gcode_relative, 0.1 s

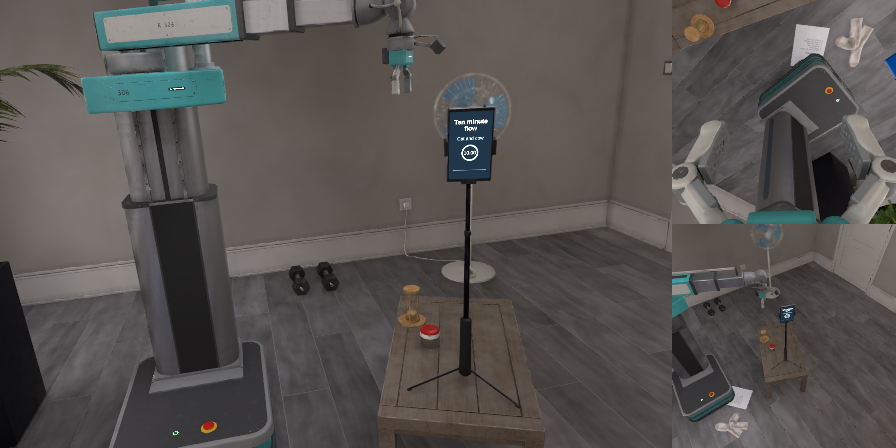R 352 636 1219, 0 0 -100, 78 -62 0, 69. Camera 1517 244 1295, -94 17 -31, 20 98 -6

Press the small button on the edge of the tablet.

G91 G1 X-2.2 Y-4.1 Z0.0 A0.2 B-0.1 C0.0 S69.3
